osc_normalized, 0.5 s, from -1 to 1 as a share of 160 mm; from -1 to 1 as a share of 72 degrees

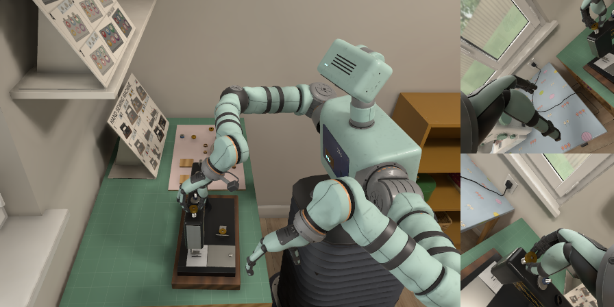R 552 89 258, 1 0 -100, 100 -8 1, 17, tips 12 24 104, 20 54 105, 5 53 105. L 413 363 343, 0 0 -100, -100 0 0, 81, tips 13 10 103, 18 -89 104, 3 -90 105. Base. Camera 604 810 966, -16 -79 -59, -98 18 3

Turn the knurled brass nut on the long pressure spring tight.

[0.000, 0.001, 0.000, 0.000, 0.002, -0.003, 0.50, -0.025, -0.043, 0.008, 0.005, 0.035, 0.007, 0.002, 0.015, 0.001, 0.000, 0.000, 0.000, 0.000, 0.000, 0.000, -1.00, 0.000, 0.000, 0.000, 0.000, 0.000, 0.000, 0.000, 0.000, 0.000, 0.000, 0.000, 0.000]
